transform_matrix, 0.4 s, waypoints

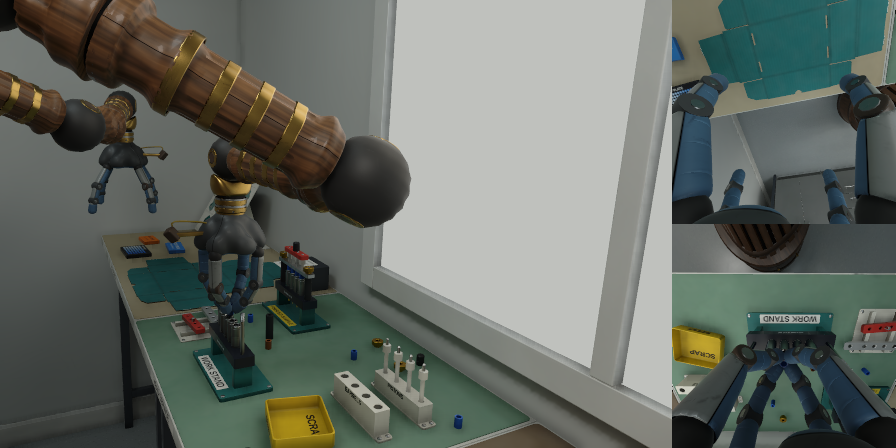R 531 -187 152, -1 0 -100, 98 20 -1, 8, tips 0 -13 178, 13 0 178, 0 14 178, -14 0 178. L 824 446 240, 0 0 -100, 0 -100 0, 195, tips 0 110 179, 110 0 179, 0 -110 179, -110 0 179. Camera -233 -817 520, 87 46 -20, 47 -88 4
right matrix: -0.199 0.980 -0.011 0.531 0.980 0.199 0.003 -0.187 0.005 -0.010 -1.000 0.152; gripper: 0.008; thumb: 0.000 -0.013 0.178; index: 0.013 0.000 0.178; middle: 0.000 0.014 0.178; ring: -0.014 0.000 0.178
left matrix: 1.000 0.000 -0.002 0.824 0.000 -1.000 0.002 0.446 -0.002 -0.002 -1.000 0.240; gripper: 0.195; thumb: 0.000 0.110 0.179; index: 0.110 0.000 0.179; middle: 0.000 -0.110 0.179; ring: -0.110 0.000 0.179

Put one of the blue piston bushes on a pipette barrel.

right matrix: -0.199 0.980 0.003 0.535 0.980 0.199 0.000 -0.189 -0.001 0.003 -1.000 0.148; gripper: 0.000; thumb: 0.000 0.000 0.170; index: -0.006 0.000 0.166; middle: 0.000 -0.005 0.166; ring: 0.005 0.000 0.166
left matrix: 1.000 0.000 -0.001 0.823 0.000 -1.000 0.001 0.446 -0.001 -0.001 -1.000 0.240
